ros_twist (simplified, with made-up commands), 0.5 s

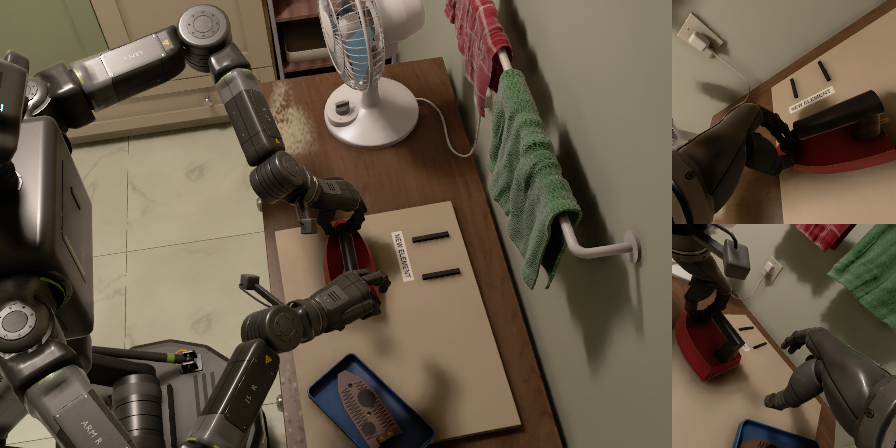R 511 -169 158, 34 18 -92, 82 43 38, 80, tips 15 -1 125, 24 94 125, 6 94 125, -10 40 66, -22 39 59. L 520 47 76, -1 1 -100, -98 -19 0, 21, tips 16 -29 124, 24 -64 125, 6 -65 125, -10 -40 60, -21 -40 54. Camera 422 -836 1343, 6 58 -82, 98 -19 -6

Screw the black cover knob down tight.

right_twist: {linear: {x: 0.000, y: 0.000, z: 0.000}, angular: {x: 0.00, y: 0.00, z: 0.00}}
right_gripper: {position: 0.080}
right_thumb: {thumb_x: 0.000, thumb_y: 0.000, thumb_z: 0.000}
right_index: {index_x: 0.000, index_y: 0.000, index_z: 0.000}
right_middle: {middle_x: 0.000, middle_y: 0.000, middle_z: 0.000}
right_ring: {ring_x: 0.000, ring_y: 0.000, ring_z: 0.000}
right_little: {little_x: 0.000, little_y: 0.000, little_z: 0.000}
left_twist: {linear: {x: -0.002, y: 0.000, z: -0.002}, angular: {x: 0.00, y: 0.00, z: -1.61}}
left_gripper: {position: 0.005}
left_thumb: {thumb_x: -0.002, thumb_y: -0.001, thumb_z: 0.001}
left_index: {index_x: 0.000, index_y: 0.000, index_z: 0.000}
left_middle: {middle_x: 0.000, middle_y: 0.000, middle_z: 0.000}
left_ring: {ring_x: 0.000, ring_y: 0.000, ring_z: 0.000}
left_little: {little_x: -0.001, little_y: -0.002, little_z: -0.002}
